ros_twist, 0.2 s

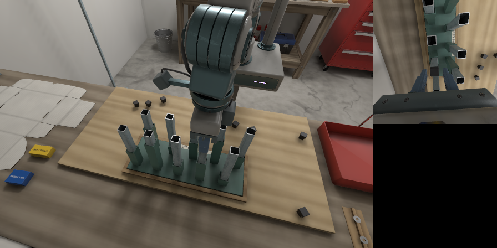R 647 -45 230, 0 1 -100, -100 -1 0, 36. Base. Camera 873 -30 559, -61 -16 -77, -24 97 -1

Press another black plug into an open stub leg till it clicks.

twist: {linear: {x: 0.010, y: 0.073, z: 0.121}, angular: {x: -0.03, y: -0.02, z: 0.50}}
gripper: {position: 0.036}
cmd_vel: {linear: {x: 0.000, y: 0.000}, angular: {z: 0.00}}
